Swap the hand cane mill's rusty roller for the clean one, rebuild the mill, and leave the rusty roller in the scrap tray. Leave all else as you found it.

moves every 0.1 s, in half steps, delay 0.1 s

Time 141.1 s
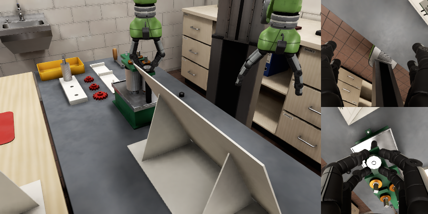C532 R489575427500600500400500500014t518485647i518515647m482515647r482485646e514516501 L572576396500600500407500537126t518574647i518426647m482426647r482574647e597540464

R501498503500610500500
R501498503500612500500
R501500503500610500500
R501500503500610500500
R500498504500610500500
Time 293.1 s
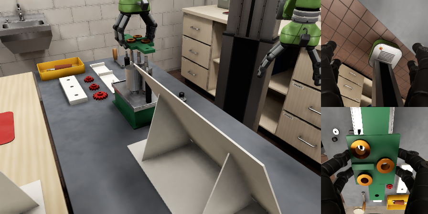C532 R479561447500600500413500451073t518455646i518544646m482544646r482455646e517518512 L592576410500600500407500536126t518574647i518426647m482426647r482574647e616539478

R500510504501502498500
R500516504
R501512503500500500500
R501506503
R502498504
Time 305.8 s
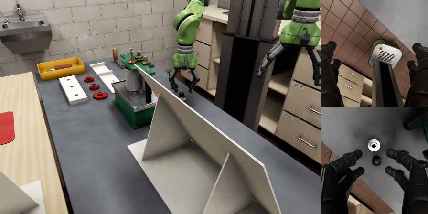C532 R522615468500600500401500513040t518472647i518528647m482528647r482473646e542538541 L592576410500600500407500536126t518574647i518426647m482426647r482574647e616539478

R504498493500564500500
R503500495500568500500
R504498493500568500500
R504498493500570500500
R504498493499570502500
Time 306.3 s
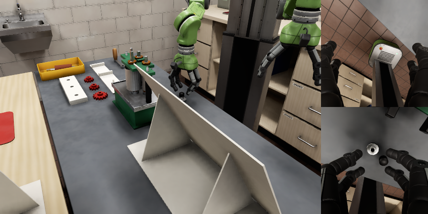C532 R523615466500600500422500563040t518472647i518528647m482528647r482473646e542540540 L592576410500600500407500536126t518574647i518426647m482426647r482574647e616539478

R504498493499570502500
R504498493500570500500
R504498493500570500500
R504498493500568500500
R503498495500568500500
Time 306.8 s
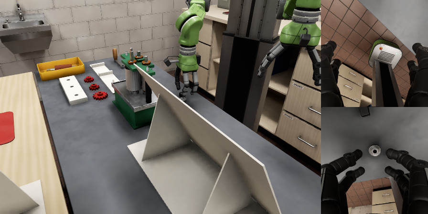C532 R524614463500600500476499597040t518472647i518528647m482528647r482473646e542542538 L592576410500600500407500536126t518574647i518426647m482426647r482574647e616539478

R504496493500570500500
R504498493500570500500
R503500495500570500500
R503502495500568500500e500500493
R502504497499566502500
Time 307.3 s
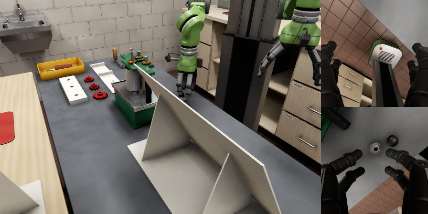C532 R525615461500600501544499590040t518472647i518528647m482528647r482473646e542544536 L592576410500600500407500536126t518574647i518426647m482426647r482574647e616539478

R502504497499554502500
R503504499498540499500
R500500500498522499500
hold
hold
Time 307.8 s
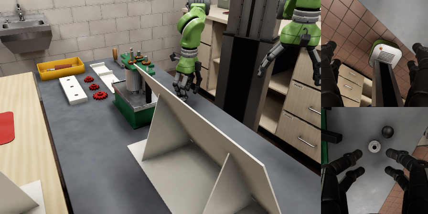C532 R525615460500600500569500572040t518472647i518528647m482528647r482473646e542545535 L592576410500600500407500536126t518574647i518426647m482426647r482574647e616539478

hold
R502518504500496500500t500503499i500497499m500497499r500503499e499492497
R502538504500494500500t500509498i500487497m500487497r500512497
R500542504t500503499i500496499m500496499r500504499
R501534503t500509498i500487497m500487497r500513497
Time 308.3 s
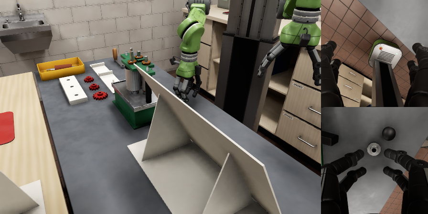C532 R525621461500600501567499574028t518477646i518522645m482521645r482479645e542544535 L592576410500600500407500536126t518574647i518426647m482426647r482574647e616539478

R499520502t500496501i500506502m500506502r500494502
Ri500506502r500494502
Ri500508502
R501500503500498500500i500505501r500495501
Ri500504501m500503501
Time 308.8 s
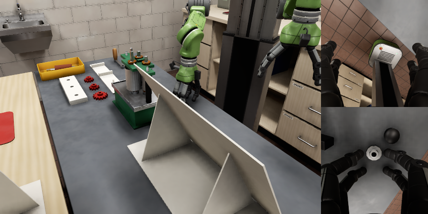C532 R525624460500600500567500574034t518474646i518524646m482524646r482476646e542546534 L592576410500600500407500536126t518574647i518426647m482426647r482574647e616539478

Rm500503501r500497501
Rt500502500i500499500m500499500r500501500
Rt500504500i500495500m500495500r500504500
Rt500504500
Rt500504500i500495500m500495500r500504500
Rt500504500i500495500m500495500r500504500
